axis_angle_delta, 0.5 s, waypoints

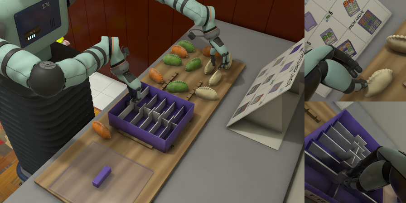R 443 60 91, -3 1 -100, 99 -13 -3, 0, tips 12 30 105, 18 42 105, 3 44 105. L 619 394 102, 0 0 -100, -99 14 0, 14, tips 13 -26 105, 18 -53 105, 3 -52 106. Base. Camera 928 -603 842, -38 62 -68, 85 53 1

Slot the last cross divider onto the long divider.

right position: 0.0 0.1 -0.9; rotation: 0.04 0.04 1.00 0.1; thumb: 0.1 0.6 -0.2; index: 0.0 0.0 0.0; middle: 0.0 -0.1 -0.1
left position: 0.0 0.0 0.0; gripper: 1.4; thumb: 0.0 0.0 0.0; index: 0.0 0.0 0.0; middle: 0.0 0.0 0.0
base: 0.0 0.0 0.0
